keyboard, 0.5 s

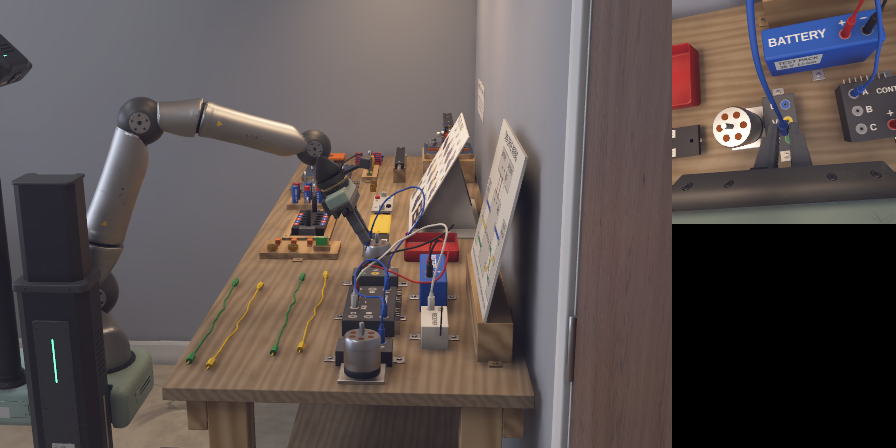R 53 555 1962, 48 87 -3, -15 4 -99, 11. Base. Camera 670, 0 26 97, 100 2 0

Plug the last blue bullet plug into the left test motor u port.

> d38 f36 s5 k4 q3 l14 x11
